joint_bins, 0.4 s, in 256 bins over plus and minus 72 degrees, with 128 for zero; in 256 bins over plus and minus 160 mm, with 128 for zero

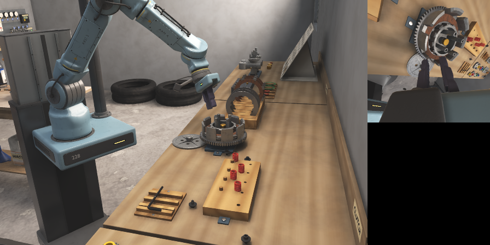R joints -22 32 28 105 -75 54 -3, 519 309 111, 48 -11 -87, 85 -20 50, 20. Torso joints 482. Base. Camera 1305 -438 460, -73 59 -35, 64 77 -5

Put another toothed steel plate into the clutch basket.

129 127 131 124 136 130 130 71 128 128 128 128
